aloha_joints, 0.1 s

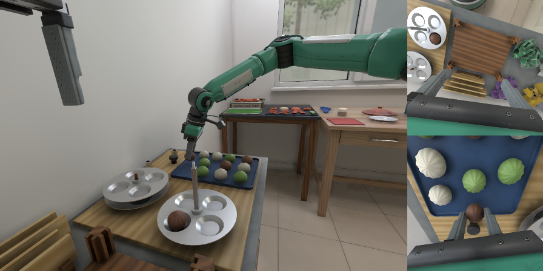R joints 103 45 -123 90 -90 55 -139, 690 -314 882, 25 2 -97, -8 100 1, 36. L joints 113 36 -97 85 -72 99 -131, 639 204 1152, 0 0 -100, 0 100 0, 110. Torso joints 612. Base. Camera 449 302 1164, 27 -91 -31, -96 -27 -5
[1.972, 0.626, -1.686, 1.479, -1.260, 1.721, -2.283, 1.00, 1.799, 0.793, -2.142, 1.572, -1.578, 0.959, -2.432, 0.33, 0.612, 0.000, 0.000, 0.000]

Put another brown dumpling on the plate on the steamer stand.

[1.972, 0.626, -1.686, 1.478, -1.261, 1.721, -2.283, 1.00, 1.805, 0.795, -2.140, 1.575, -1.574, 0.967, -2.434, 0.33, 0.612, 0.000, 0.000, 0.000]
